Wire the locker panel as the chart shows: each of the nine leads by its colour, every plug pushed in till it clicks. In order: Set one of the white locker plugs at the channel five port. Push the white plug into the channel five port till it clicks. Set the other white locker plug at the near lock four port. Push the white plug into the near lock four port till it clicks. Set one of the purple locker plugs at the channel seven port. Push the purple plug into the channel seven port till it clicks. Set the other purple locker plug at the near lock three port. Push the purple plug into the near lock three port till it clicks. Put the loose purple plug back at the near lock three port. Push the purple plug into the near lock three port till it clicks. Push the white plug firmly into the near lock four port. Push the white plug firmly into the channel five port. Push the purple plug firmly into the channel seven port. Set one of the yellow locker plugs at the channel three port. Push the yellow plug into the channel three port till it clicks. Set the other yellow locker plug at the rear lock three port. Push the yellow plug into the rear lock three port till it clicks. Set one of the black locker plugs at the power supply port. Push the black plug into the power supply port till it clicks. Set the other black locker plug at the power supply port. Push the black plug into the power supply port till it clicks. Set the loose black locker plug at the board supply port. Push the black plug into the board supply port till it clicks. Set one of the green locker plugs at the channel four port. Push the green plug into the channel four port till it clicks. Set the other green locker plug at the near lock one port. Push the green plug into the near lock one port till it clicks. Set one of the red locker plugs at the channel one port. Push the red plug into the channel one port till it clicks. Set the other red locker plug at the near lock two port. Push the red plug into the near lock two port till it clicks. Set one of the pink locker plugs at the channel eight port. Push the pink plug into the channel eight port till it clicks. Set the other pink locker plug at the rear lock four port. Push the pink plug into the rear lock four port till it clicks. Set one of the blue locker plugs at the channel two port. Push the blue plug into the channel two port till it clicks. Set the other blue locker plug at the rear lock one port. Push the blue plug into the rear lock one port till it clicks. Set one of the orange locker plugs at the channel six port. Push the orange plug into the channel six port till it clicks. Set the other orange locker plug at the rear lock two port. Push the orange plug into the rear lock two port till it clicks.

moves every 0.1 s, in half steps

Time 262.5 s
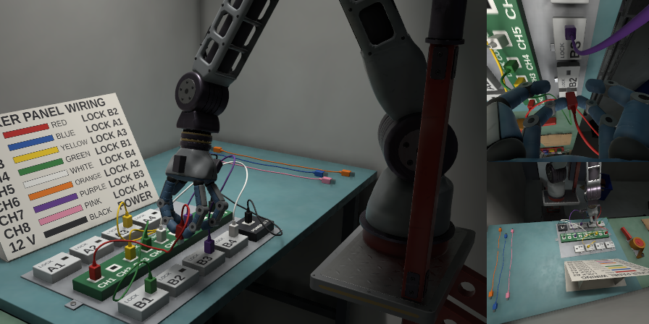C519 R475619481491594468586491450047t518470630i518532630m482519647r482492642e535478494

R498574498498498482500
R498538500499500492500
hold
hold
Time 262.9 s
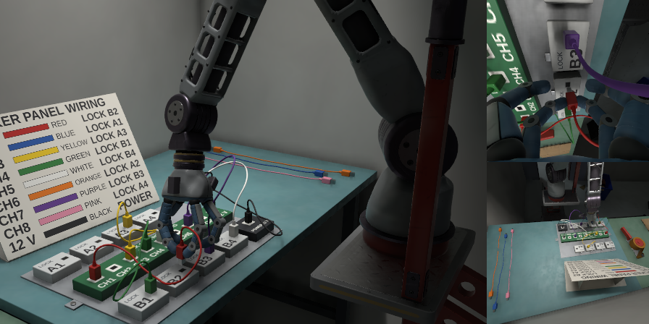C519 R475626481497594467586486450047t518470630i518532630m482519647r482492642e524484496

Rm500493500r500511496
R500500500m500486495r500513493
hold
Rr500510495
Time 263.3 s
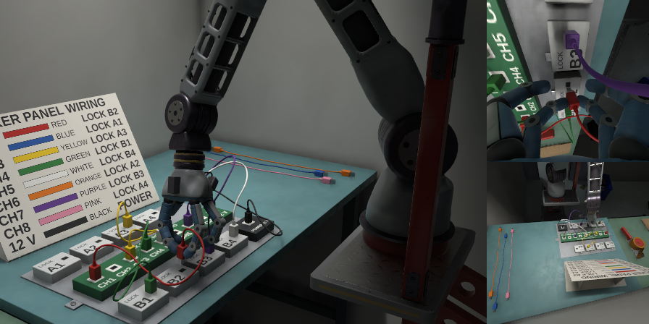C519 R475626481496594467586486450047t518470630i518532630m482520647r482494641e524484496

hold
hold
hold
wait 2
R498504500492498489500
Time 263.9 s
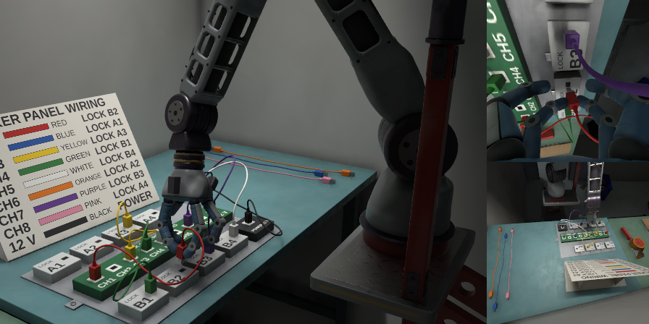C519 R475626481496594467586486450046t518470630i518532630m482520647r482493642e524484496

R496506503487494480500
R497508505490496483500
R500506500
R500510500
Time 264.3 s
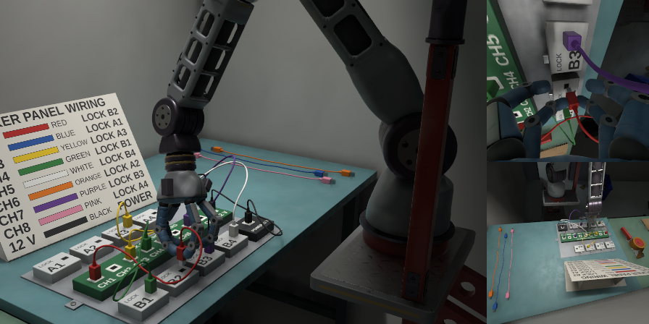C519 R475627481507592461585474453046t518470630i518532630m482520647r482493642e518488498

R500512500
R500516500
R500516500
R500518498
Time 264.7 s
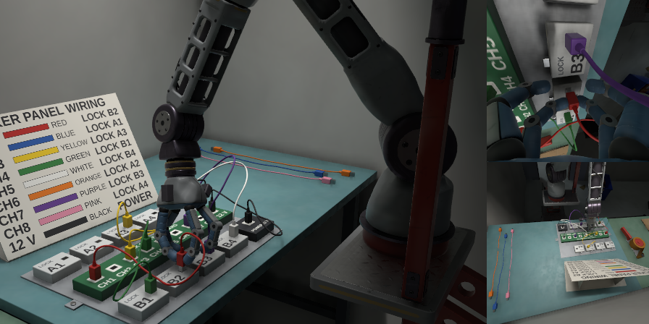C519 R475630481507592461585474454046t518470630i518532630m482520647r482494641e516490499

R499518496
hold
R502508500
R502506500
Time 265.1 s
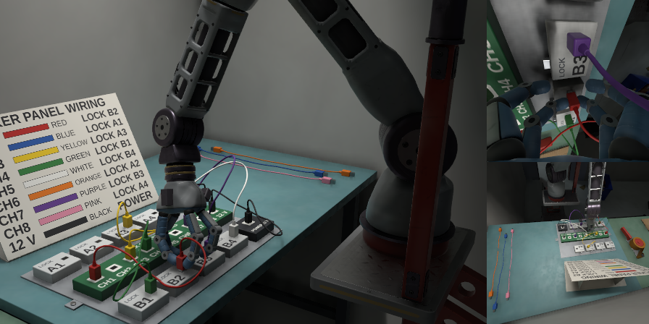C519 R475632481506592461585474454047t518470630i518532630m482521647r482494641e515491499

hold
Rm500506500r500490502
Rm500509500r500493500
Rr500494499
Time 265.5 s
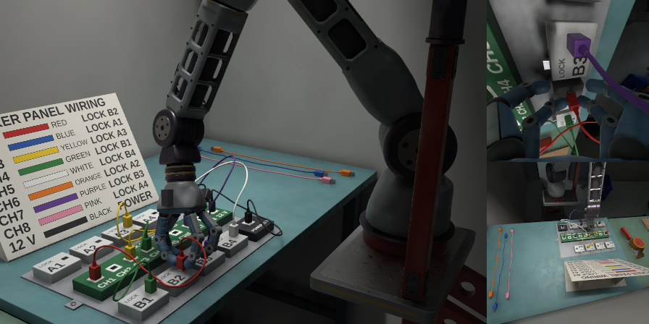C519 R475632481507592461585474453047t518469630i518532630m482524647r482490641e514491499

Rm500507500r500492500
Rm500501500r500487504
Rm500498500r500488504
Rm500497500
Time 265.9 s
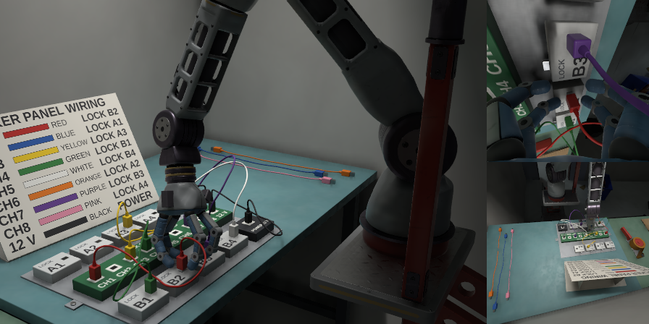C519 R475633481507592461585474453047t518469630i518532630m482529647r482479643e514491499

Rr500494503
hold
Rm500499500
Rr500493503
Rr500491503
Rr500489503
R500502498500500502500r500487503
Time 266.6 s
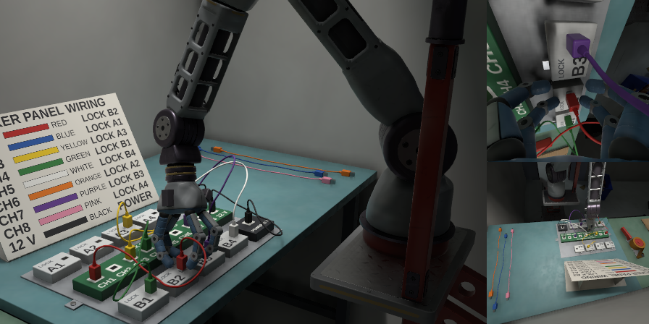C519 R475632481506592461585474454046t518470630i518532630m482526647r482478645e515491499

R502490498500500514500r500486503
R505478495502502528500r500486502
R510470497503502536500r500493501
R510470499505502534500r500504500
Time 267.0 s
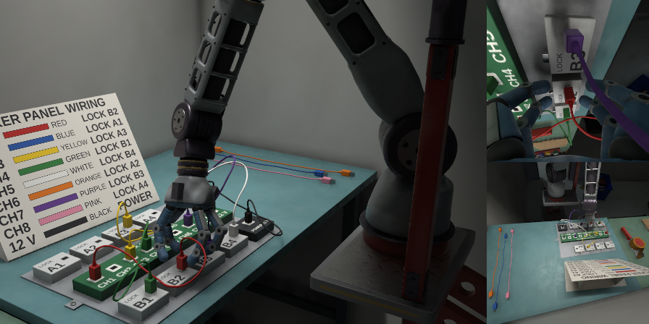C519 R476628480490592462588490453046t518470630i518532630m482526647r482465647e522485498

R506482501503502520500r500508500
R502494500501500508500r500508499
Rr500506499
hold
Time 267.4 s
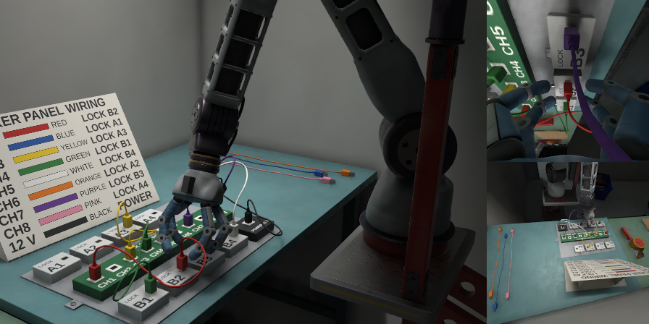C519 R476626480481591464588499452046t518470630i518532630m482526647r482472647e527482497

Rm500492500r500508500
Rm500493501r500507501
Rm500492501r500507501
Rm500491500r500508500
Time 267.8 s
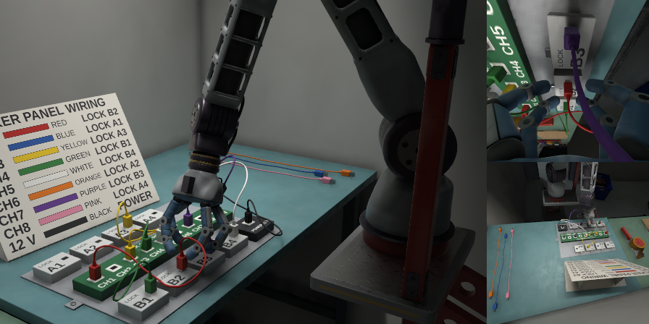C519 R476626480481591464588499452046t518470630i518532630m482520648r482479647e527482497

Rm500490499r500509499
Rm500489498r500510499
Rm500492498r500510498
hold
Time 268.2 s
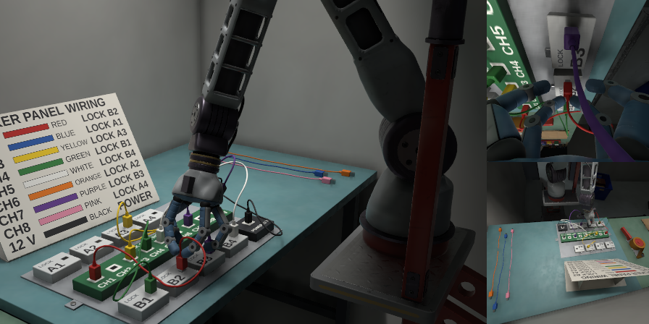C519 R476626480481591464588499452046t518470630i518532630m482509646r482489647e527482497

Rm500496499r500505499
Rm500494498r500508498
Rm500491496r500511496
Rm500488495r500512495
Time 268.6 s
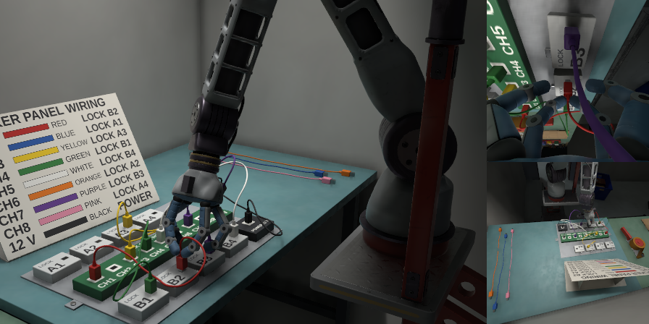C519 R476626480481591464588499452046t518470630i518532630m482509647r482490647e527482497

Rm500486494r500514494
hold
hold
R502502500
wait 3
R500508498
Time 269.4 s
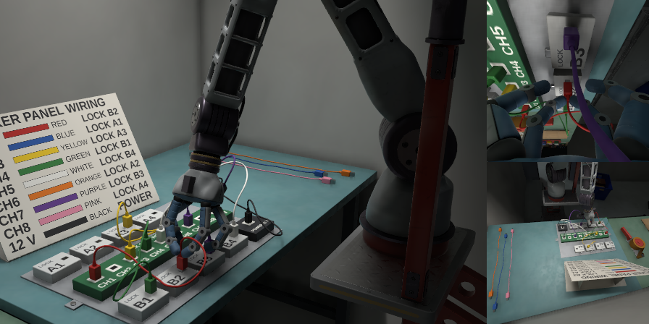C519 R476626480481591464588499452046t518470630i518532630m482509647r482490647e527482497

R500516498
R500520498
R502522498m500494497r500506497
R502522498m500491496r500509496
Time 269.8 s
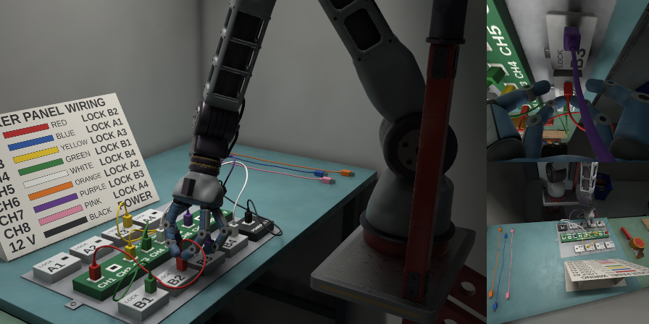C519 R476627480480591463588500452046t518470630i518532630m482510647r482491647e525483497

Rm500488495r500512495
R502506500m500487495
R502498502m500488495
R502498502
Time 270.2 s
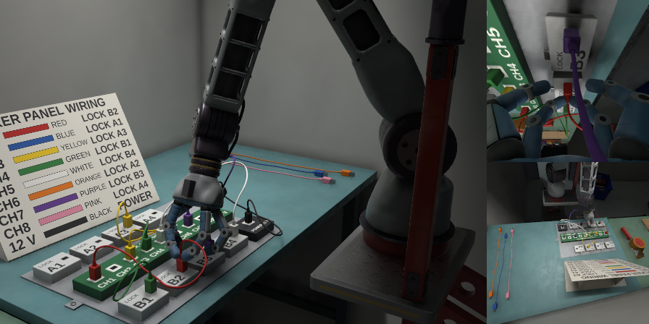C519 R476628480481591463588499452047t518469630i518532630m482509646r482490647e525483497

hold
Rm500495498r500507497
Rm500492497r500511496
Rm500506499r500497499
Rr500494499
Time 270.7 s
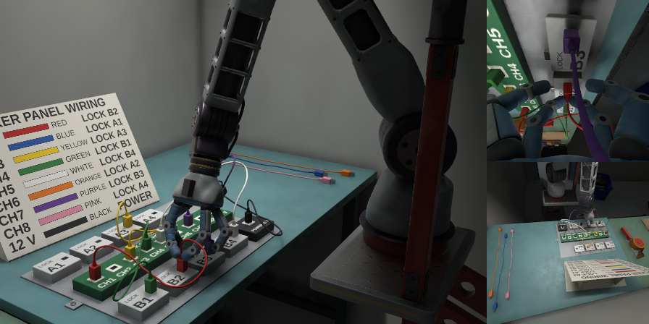C519 R477627481481591464588499452046t518470630i518532630m482509646r482490647e525483497

Rm500506499
Rm500508500r500492500
Rm500506501r500494501
Rr500496501
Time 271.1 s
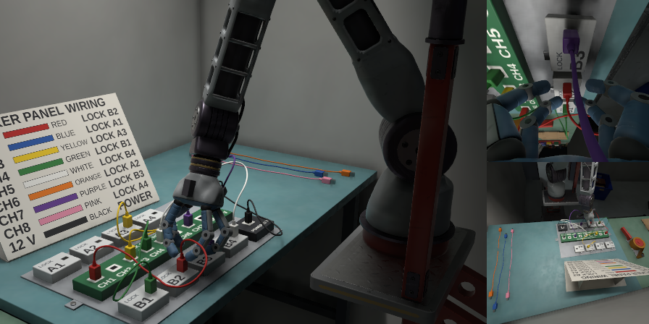C519 R477627480481591464588499452047t518469630i518532630m482518645r482482646e525483497

Rm500502501
hold
hold
hold
R496476513501504504500
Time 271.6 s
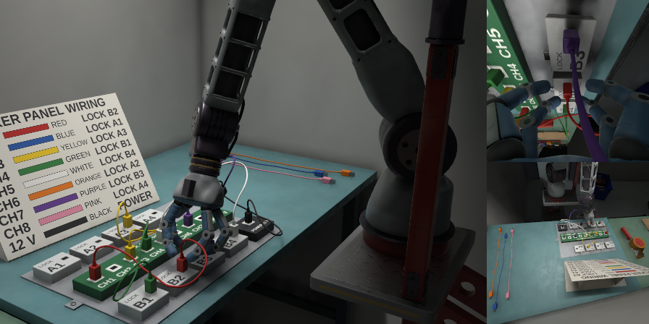C519 R477627481481591464588499452046t518470630i518532630m482520646r482481647e525483497

R487450526502506512500
R472422532505508522500
R456404534506508527500
R459390538506508529500
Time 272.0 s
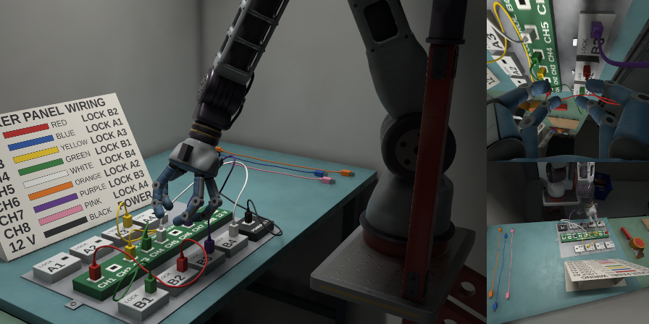C519 R469609488464588468583515447046t518470630i518532630m482520646r482481647e540476497

R468390545508508529500
R489402564516516526500
R508422588524522525500
R522442602531526520500
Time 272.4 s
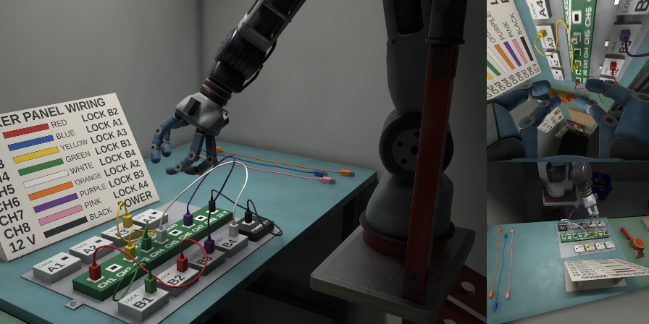C519 R467589504444582486571538441046t518470630i518532630m482520646r482481647e561469494

R530460611538526513500
R536472614543522506500
R538480610544520500500
R530490583534514497500
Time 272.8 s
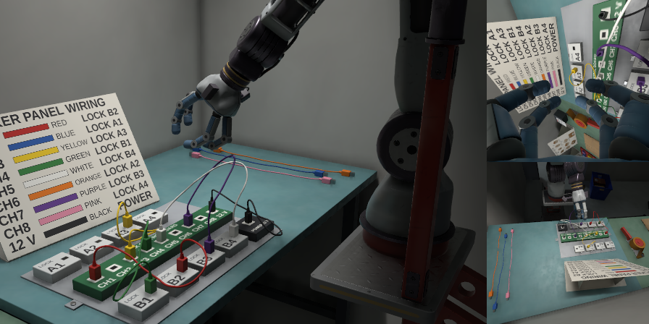C519 R474583526441579515561556445046t518470630i518532630m482520646r482481647e574468491

R516498544520508497500
R506504515
hold
hold
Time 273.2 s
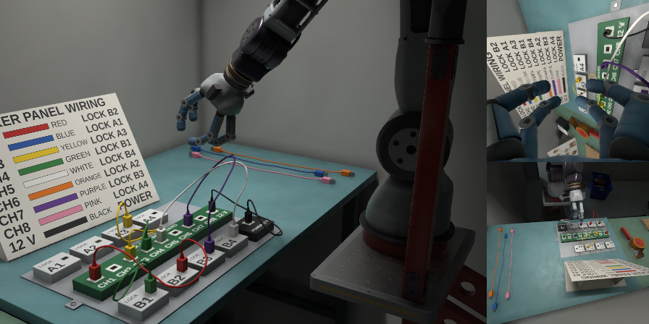C519 R476583532442578524560561448046t518470630i518532630m482520646r482481647e574468491

hold
hold
R500502526506504499500
R502502556514508498500
R508506588525510494500
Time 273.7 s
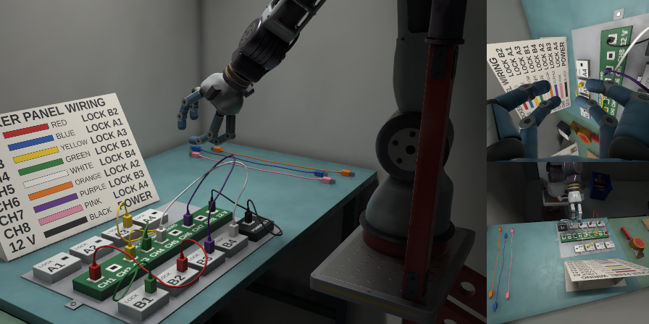C519 R476583538443577529559563449046t518470630i518532630m482520646r482481647e572468492

R517508611537514489500
R530514617540520484500
R546518613540526480500
R555522603535534475500
